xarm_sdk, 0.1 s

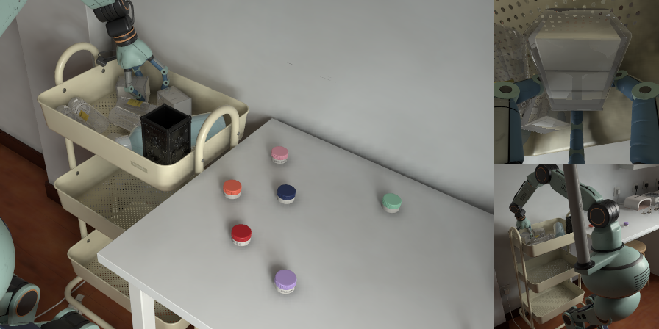R 609 49 -1, 17 -30 -94, 99 4 16, 63, tips 0 -40 147, 35 21 147, -33 19 146. Base. Camera -433 -831 821, 69 37 -62, 52 -85 6
arm.set_servo_cartesian([609.3, 49.1, -1.1, 170.0, 17.4, 89.1])
arm.set_gripper_position(374)
arm.move_thumb(0.0, -39.6, 146.8)
arm.move_index(34.7, 20.8, 146.7)
arm.move_middle(-32.7, 19.1, 146.5)
base.move(0.0, 0.0, 0.0)

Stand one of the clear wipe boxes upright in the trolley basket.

arm.set_servo_cartesian([608.1, 50.2, 13.8, 171.4, 14.8, 89.5])
arm.set_gripper_position(365)
arm.move_thumb(0.0, -38.4, 146.6)
arm.move_index(33.0, 19.4, 146.3)
arm.move_middle(-33.1, 19.2, 146.4)
